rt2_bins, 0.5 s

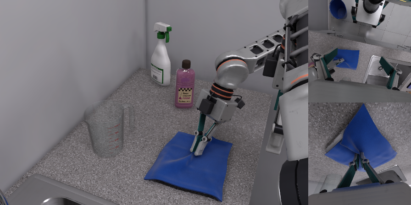R 606 -172 43, 19 34 -92, -87 50 0, 6. L 415 -56 263, 0 0 -100, 0 100 0, 144. Camera 450 510 660, 34 -77 -55, -91 -40 0

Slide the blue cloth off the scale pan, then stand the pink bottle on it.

0 123 101 137 122 131 128 242 128 128 128 128 128 128 0
